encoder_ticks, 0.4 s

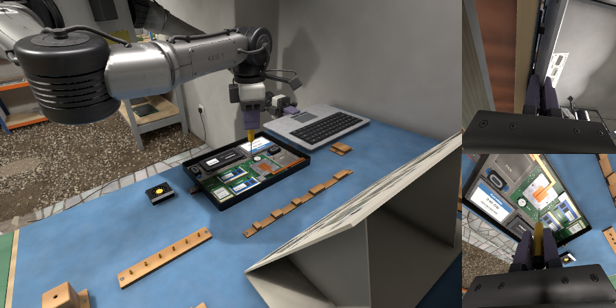R joints 79 33 -86 95 80 -89 44, 546 -137 147, 0 0 -100, 31 -95 0, 16. L joints 53 42 -94 69 -121 -36 100, 639 231 12, 75 -66 0, 0 0 100, 5. Torso joints 300. Base. Camera 659 -672 406, -26 80 -54, 96 26 -7
2943,2421,1075,3130,2962,1036,2547,16,2650,2527,983,2830,670,1635,3191,5,300,0,0,2048

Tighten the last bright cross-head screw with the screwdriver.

2962,2419,1044,3132,2973,1053,1915,0,2648,2525,983,2826,668,1630,3191,0,301,0,0,2048
